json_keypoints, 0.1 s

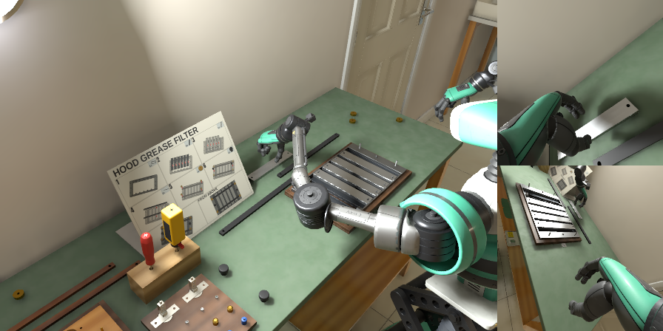R 470 -406 152, 0 0 -100, 63 78 0, 40, tips 14 20 124, 24 74 126, 7 75 125, -10 40 66, -21 40 59. L 720 206 53, 5 1 -100, -97 -25 -5, 40, tips 15 -20 124, 24 -74 125, 7 -74 126, -10 -40 66, -21 -39 59. Base. Camera -284 938 991, 66 -42 -62, -53 -85 1
{"right": {"points": [469.6, -405.3, 271.6, 450.6, -429.0, 151.7, 488.4, -382.4, 151.5], "thumb": [14.5, 19.5, 124.4], "index": [23.7, 74.4, 125.8], "middle": [6.7, 74.7, 125.0], "ring": [-9.8, 40.0, 65.9], "little": [-21.1, 39.6, 59.0]}, "left": {"points": [714.5, 204.9, 172.5, 691.3, 199.1, 51.2, 749.0, 213.7, 54.1], "thumb": [15.0, -19.9, 124.2], "index": [24.1, -74.5, 125.3], "middle": [6.6, -74.5, 125.5], "ring": [-10.1, -40.5, 65.6], "little": [-20.9, -38.6, 59.2]}, "base": [0.0, 0.0, 0.000]}

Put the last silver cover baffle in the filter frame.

{"right": {"points": [469.1, -405.1, 271.9, 450.2, -428.8, 152.0, 488.0, -382.2, 151.8], "thumb": [14.6, 20.0, 124.4], "index": [23.6, 74.1, 125.8], "middle": [6.7, 74.8, 124.9], "ring": [-9.8, 40.0, 65.6], "little": [-21.8, 39.6, 58.5]}, "left": {"points": [713.1, 204.1, 165.1, 690.6, 199.0, 43.6, 748.1, 213.4, 46.8], "thumb": [15.1, -20.0, 124.2], "middle": [6.6, -74.4, 125.5], "ring": [-10.2, -40.3, 65.5], "little": [-20.9, -38.5, 58.8]}}
